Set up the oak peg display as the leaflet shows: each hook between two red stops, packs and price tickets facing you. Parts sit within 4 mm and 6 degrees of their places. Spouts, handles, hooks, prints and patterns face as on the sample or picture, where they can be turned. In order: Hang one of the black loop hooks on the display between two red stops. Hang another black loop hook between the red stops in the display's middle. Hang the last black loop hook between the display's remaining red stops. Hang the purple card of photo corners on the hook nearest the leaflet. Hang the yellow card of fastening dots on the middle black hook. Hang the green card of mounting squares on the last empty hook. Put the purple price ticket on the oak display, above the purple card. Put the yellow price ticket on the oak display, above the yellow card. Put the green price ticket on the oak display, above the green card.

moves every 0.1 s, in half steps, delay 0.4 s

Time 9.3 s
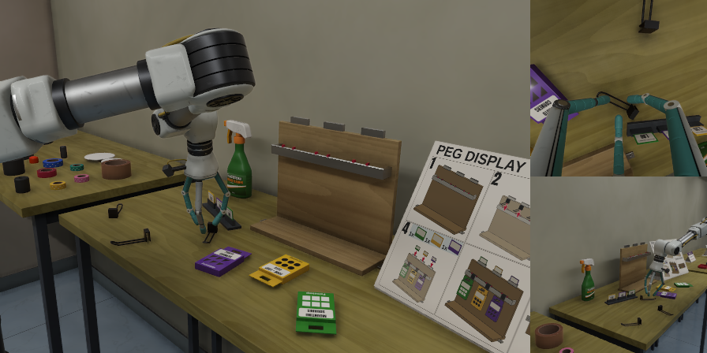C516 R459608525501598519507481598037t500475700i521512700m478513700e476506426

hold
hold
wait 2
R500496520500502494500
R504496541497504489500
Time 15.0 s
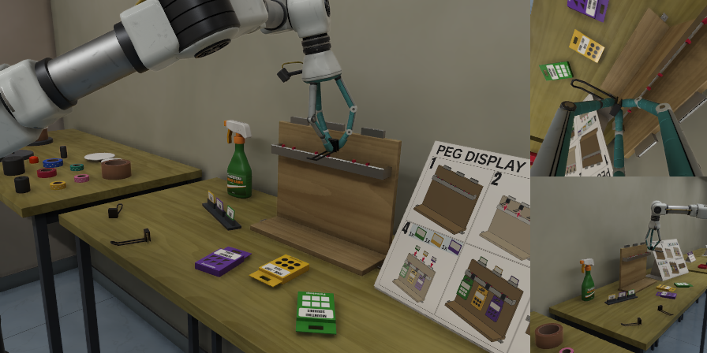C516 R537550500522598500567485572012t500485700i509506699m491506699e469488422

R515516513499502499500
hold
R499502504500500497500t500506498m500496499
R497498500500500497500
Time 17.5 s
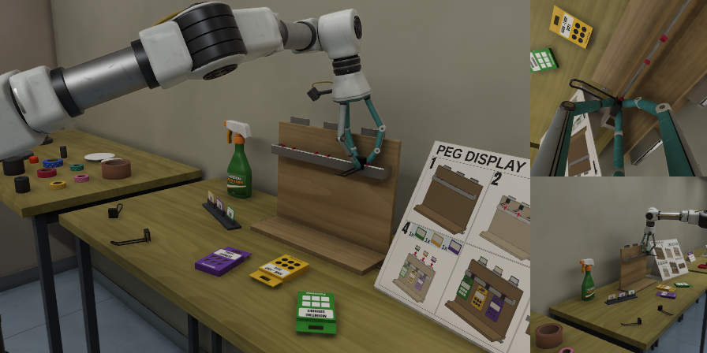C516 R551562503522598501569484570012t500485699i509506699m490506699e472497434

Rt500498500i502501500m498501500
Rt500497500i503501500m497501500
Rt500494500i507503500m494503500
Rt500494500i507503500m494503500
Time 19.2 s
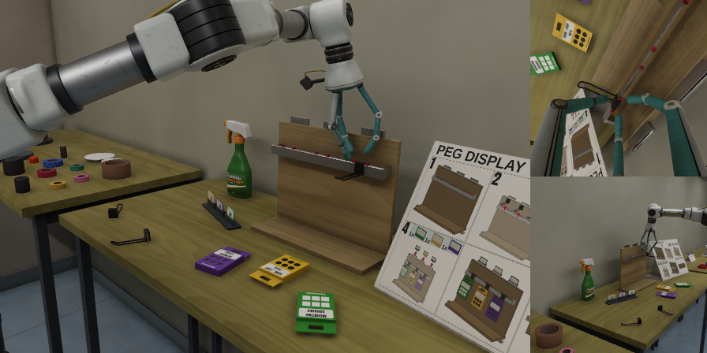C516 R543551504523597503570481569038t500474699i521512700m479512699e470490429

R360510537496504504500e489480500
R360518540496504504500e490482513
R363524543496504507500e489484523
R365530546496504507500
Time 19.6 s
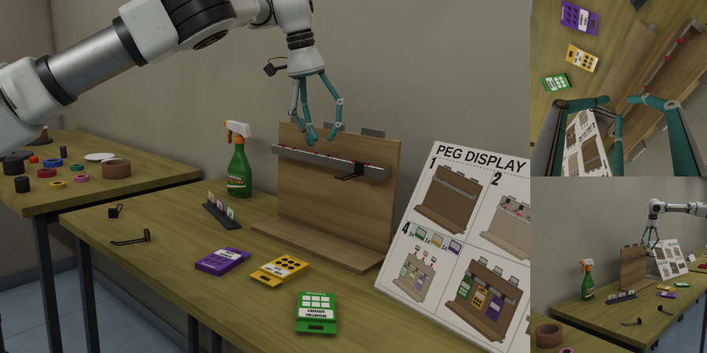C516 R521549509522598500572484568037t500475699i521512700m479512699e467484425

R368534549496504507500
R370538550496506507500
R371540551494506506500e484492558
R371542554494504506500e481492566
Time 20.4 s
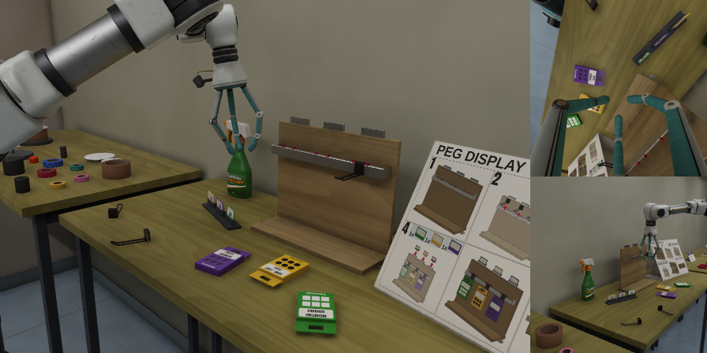C516 R476560524516598494576492565037t500475699i521512700m479512699e462478438

R374542557496504507500e465508585
R372542556496506507500
R372544556494506506500
R374544554494504506500
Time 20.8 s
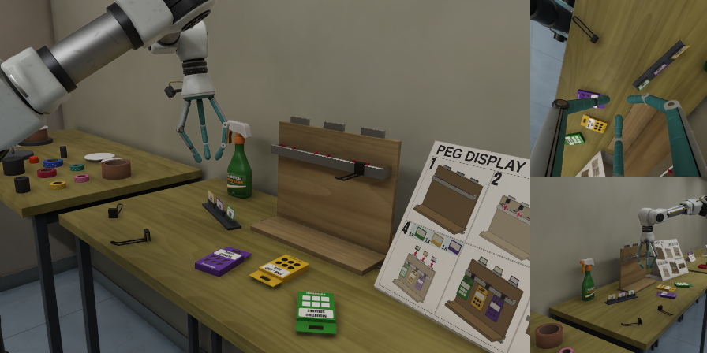C516 R455567533513599490578496563037t500475699i521512700m479512699e457478451

R374544554494504506500e451524587
R372544553497504506500e447524583
R372546550497504506500e443526582
R372550550497504506500e441534580
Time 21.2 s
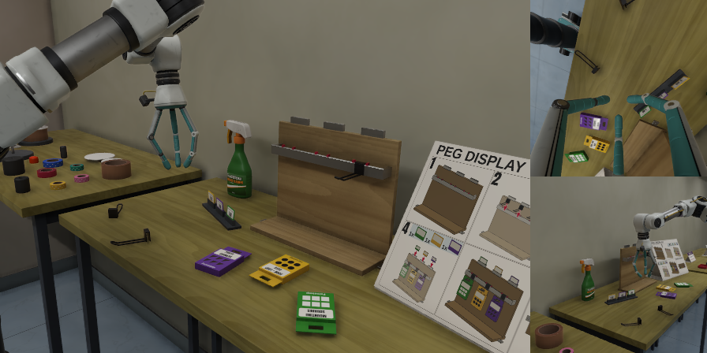C516 R437574542509599487579501561037t500475699i521512700m479512699e452479463

R375554547497504506500e439538580
R382562543496504504500
R391568537497504503500
R409574531499504504500
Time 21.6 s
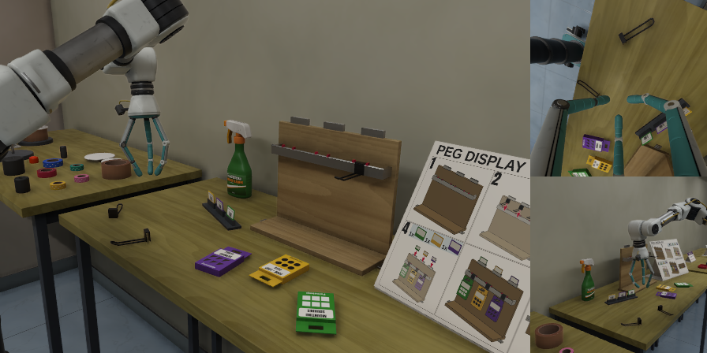C516 R416582550506599484581505559037t500475699i521512700m479512699e443483478

R428576524
R452572514500502503500
R469564508e481538527
R483550503500502500500e489528517
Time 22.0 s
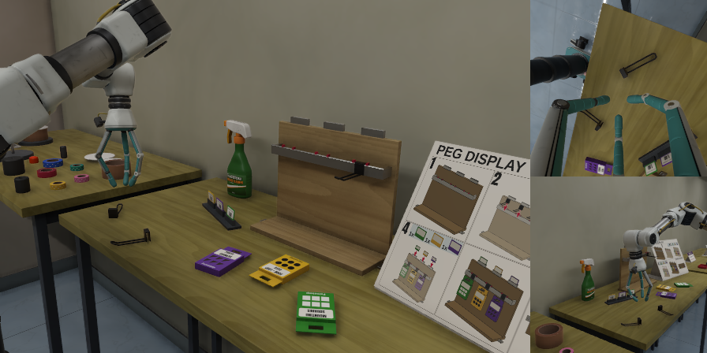C516 R396593558503598481582508557037t500475699i521512700m479512699e432490491

R492538500e493522513
R497522500e500516506
Re500508503
hold
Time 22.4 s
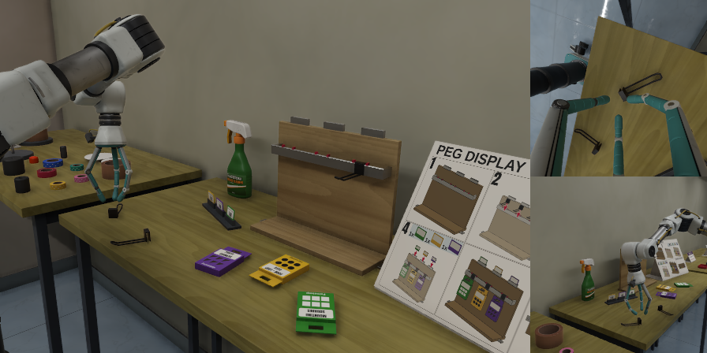C516 R388606560502598481583510556037t500475699i521512700m479512699e426499499

hold
hold
hold
hold
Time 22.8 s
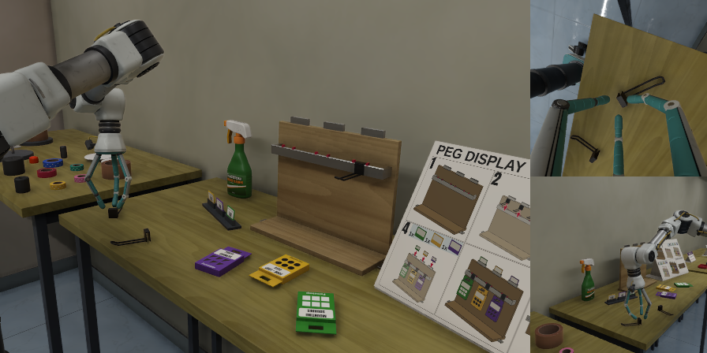C516 R388609560502598481583509555037t500475699i521512700m479512699e426501499

R500498497
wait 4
R497510497
R497522497e510528504
R497534497e517544506
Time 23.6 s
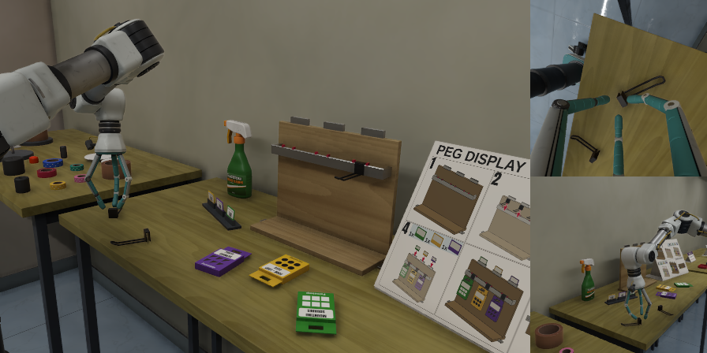C516 R388609560502598481583509555037t500475699i521512700m479512699e426501499

R497536500t500502500i497499500m502499500e516544504
R497530500t500505500i495497500m503498500
R497520500m503498500
Rt500505500i496497500m503498500
Rt500505500i496498500m503498500
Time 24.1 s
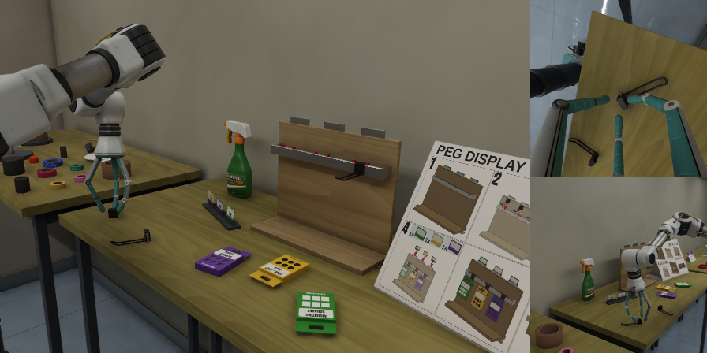C516 R388612560502598481583509555037t500475699i521512700m479512699e427504500

Rt500505500i497498500m503498500
Rt500505500i497498500m503498500
Rt500505500i497498501m503498501
Rt500499500i501501501m503498501
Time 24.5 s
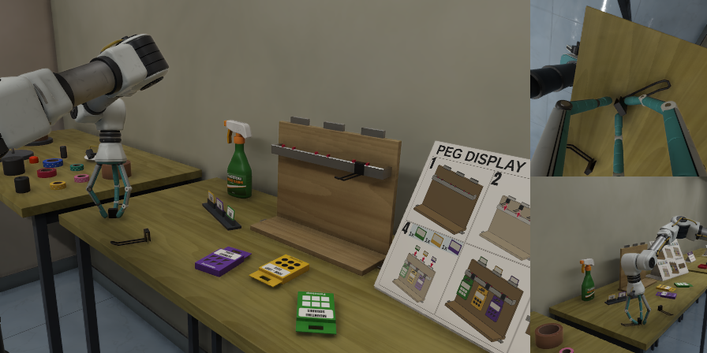C516 R388616560502598481583509555026t500481699i515509699m482510699e428508500

Rt500499500m504498500
Rm506497499
R500490497500498500500t500504499i497498499m505498498
R499470496500494500500t500506499i495497499m506497498
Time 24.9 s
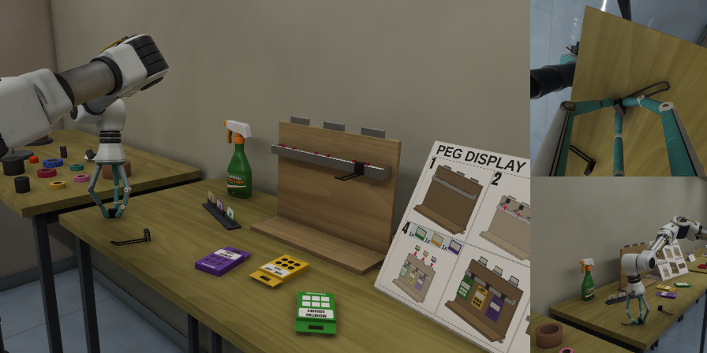C516 R388616560502598481583509555018t500486700i513508699m486508700e428508500

R504442496501484501500
R510412493501472501500t500504499
R526396486501462504500t500502499i493496498e526448466
R541392479501456504500m504500499
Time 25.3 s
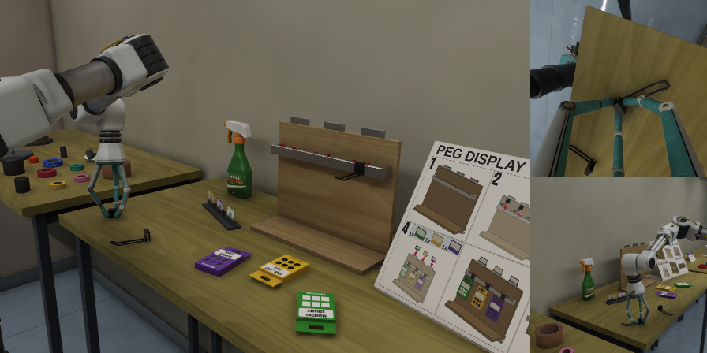C516 R388616560502598481583509556016t500485700i514508699m489506700e428508500

R560396472501454504500i494496498
R577406467503452503500
R589416462503452503500
R599428458501452501500e566472427
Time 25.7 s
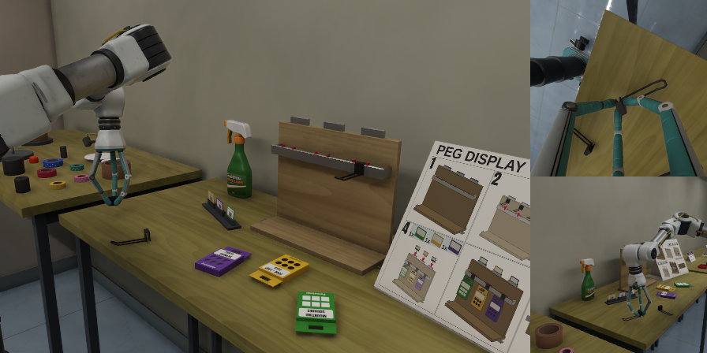C516 R391602559503598483572510569012t500488699i513507700m490504699e432499495

R608436455501452501500e566476424
R611442455501452501500e564482420
R615448454501452501500e564490417
R616452453501452501500
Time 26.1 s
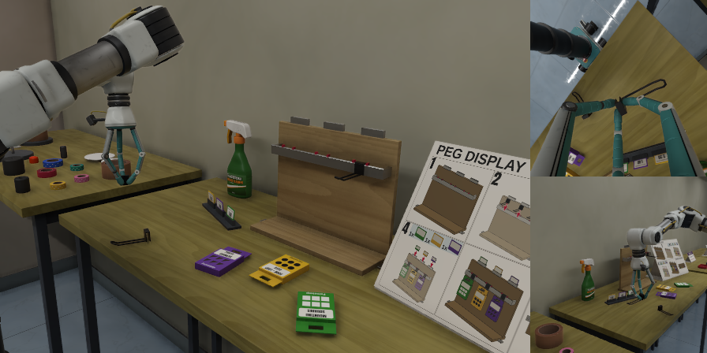C516 R404586554506599486550509586012t500488699i513507700m490504699e443493483

R619452453500452500500
R618452451500454500500m504501499
R618452451500452500500e549504413
R616450453501452501500e543504413
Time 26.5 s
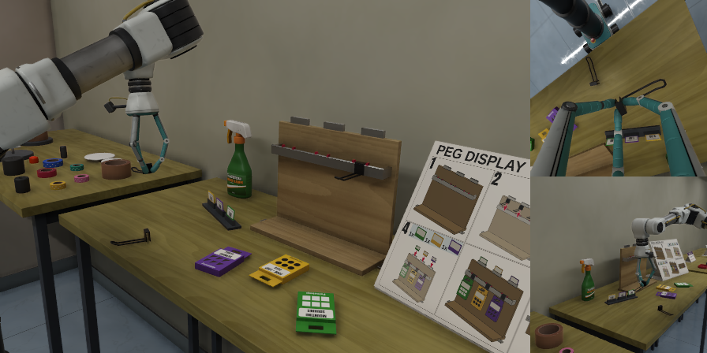C516 R423577546508599489524508597012t500488699i513507700m490504699e454490469

R616448453501452499500e537504415
R615448451501452499500i494497498m503499499e534508418
R615448451501452499500e530510422
R615448451500452500500e526512427
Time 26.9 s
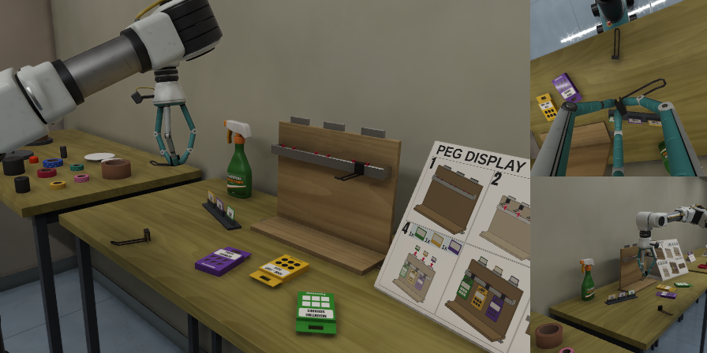C516 R444569538510599493497508600012t500488699i513507700m491505699e463490454

R613446453500452500500e520510432
R613446453500452500500
R612448454501452499500
R613452456501452499500
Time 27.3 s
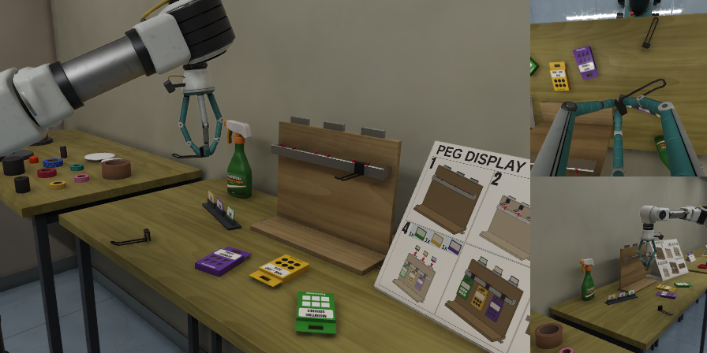C516 R464561531511599497469506595012t500488699i513507700m490504699e468492440

R615456460500452497500
R613462464500452497500e507512473
R616470470500452497500e506512486
R616478475500452497500e504514496
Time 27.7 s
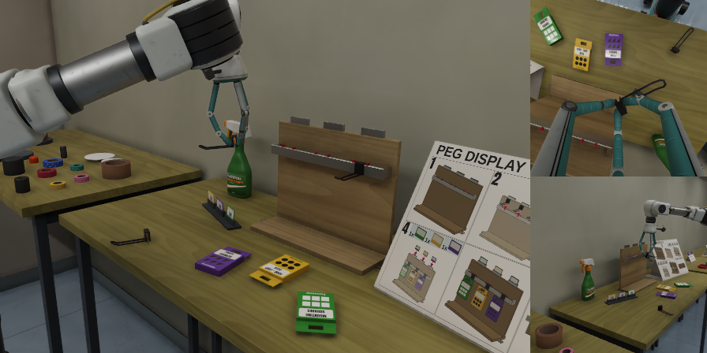C516 R482553524511599500447506585012t500488699i513507700m490504699e471493433

R613492484500452497500e504518510
R608506495501454496500
R595520508501456496500i495496498m504501499
R578530516501462496500
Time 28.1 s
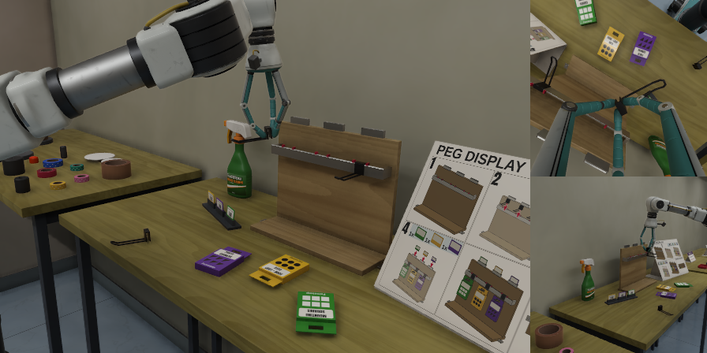C516 R502547518511599504426505567012t500488699i513507700m490504699e472495428

R561532522500468497500
R544532522500472497500i494497498m503499499
R528528520500478497500
R517522517
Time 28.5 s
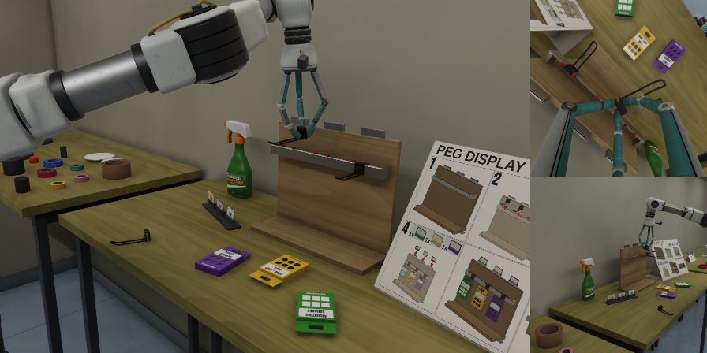C516 R522548517510599508410506542012t500488699i514507700m491505699e473499433

R511514511501492499500
R504508507
R500502503501498499500
hold
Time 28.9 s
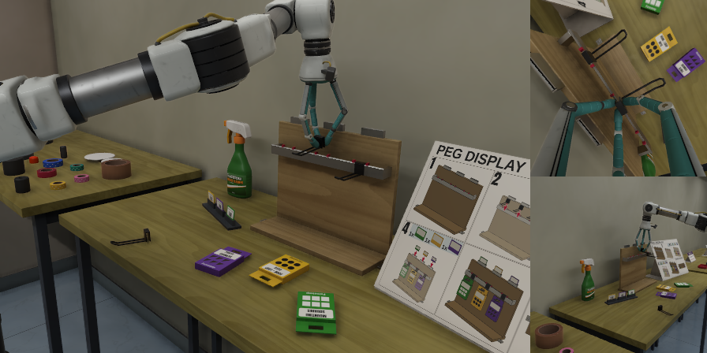C516 R530553520509599509404506529012t500488699i514507700m491504699e473502438

hold
R494496500
hold
R493500501499502496500
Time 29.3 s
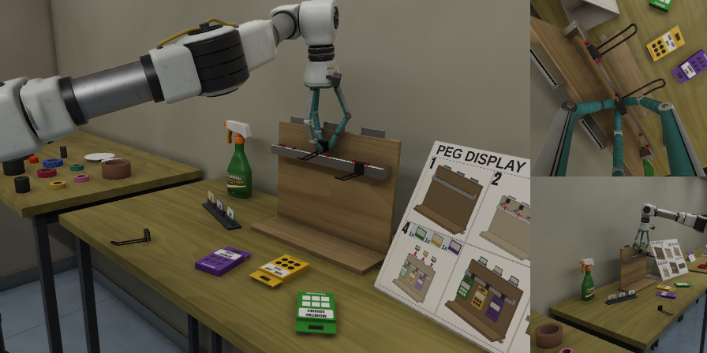C516 R532556521509599510404506525012t500488699i514507700m491504699e473504440

R491504503497502491500
R493510504
R494514503
R497520500
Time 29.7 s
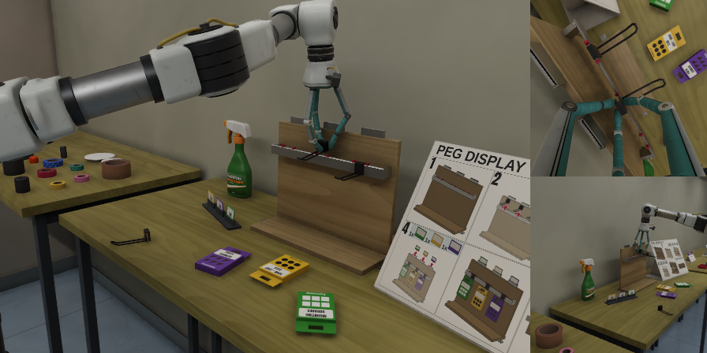C516 R532556522510599510404507526012t500488699i514507700m491504699e473504440

R497522500e503508500
R497516500
Rm503500499
hold
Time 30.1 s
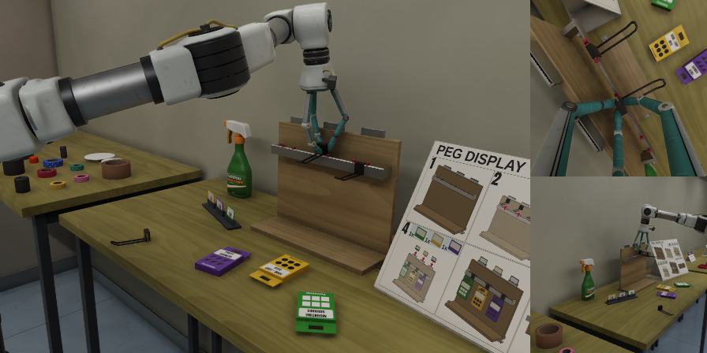C516 R532558522513599509404511526012t500488699i514507700m491504699e473504439

hold
hold
Ri494496498
R496498501
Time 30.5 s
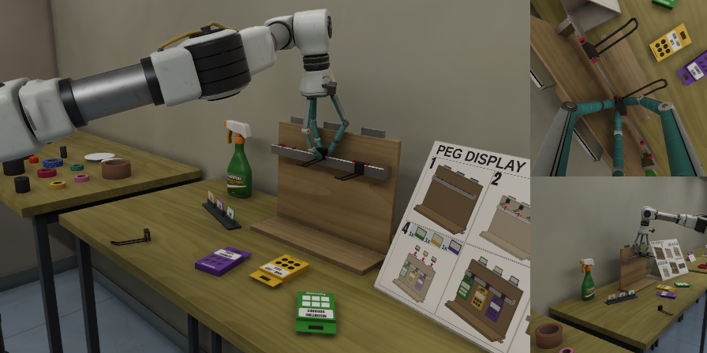C516 R532561522513599509404510526012t500488699i514507700m491504699e474505438

R494498503
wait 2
Ri494497498
hold
Rm503501499
hold
R496506501501500499500
R496516501504500499500
R496520501506500497500
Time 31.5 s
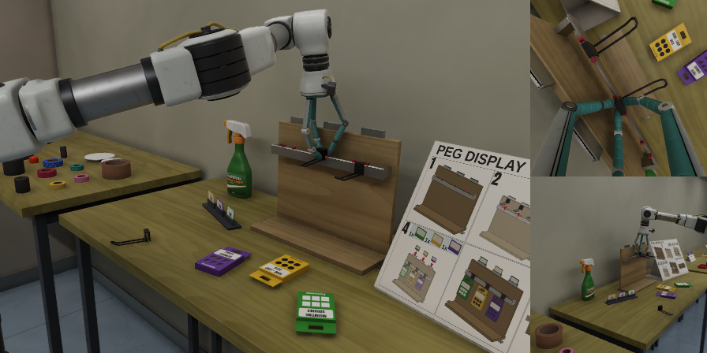C516 R532561522513599509404510526012t500488699i514507700m491504698e474505438

R496518499i495498499
R496510499503500497500t500501500i499499500m501500500
Rt500499500i501500500m499500500
Rt500498500i501501500m499501500
Rt500498500i502501500m498501500
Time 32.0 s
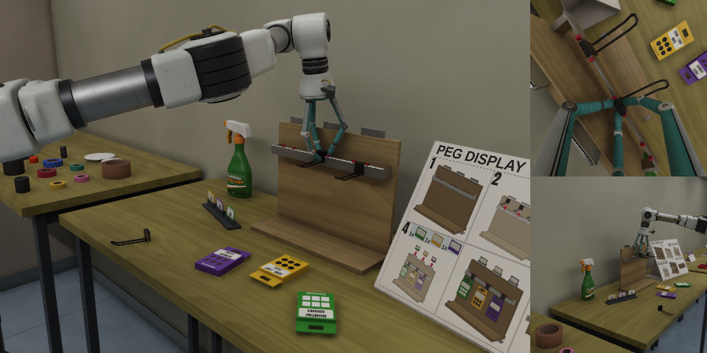C516 R531563522514598511404511527012t500488699i514507699m491504698e475507436

Rt500497500i502501500m498502500
Rt500494500i505503500m495504500
Rt500494500i505504500m495504500
Ri505504500m495503500
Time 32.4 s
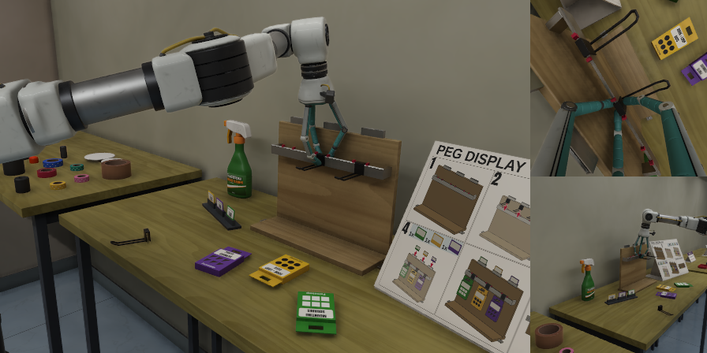C516 R531564522515598512404511527015t500487699i515508699m489505699e475507435

Rt500498501m497502501
Ri503502501
Ri502502501
hold
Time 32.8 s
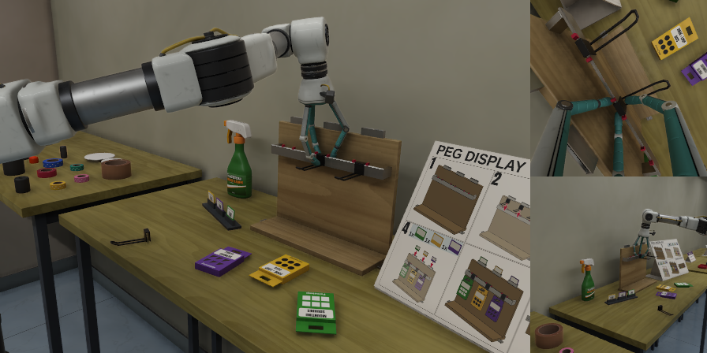C516 R532564522515598512404511527027t500480699i519510699m484509699e475507434

hold
R496474501t500496500i506504501m496503500
R490452499
R465430496501502499500i504503500
R434428492500504500500i498499500e493468470
R400446492501506501500e497472455
R376472494501508501500i497498500e500480449
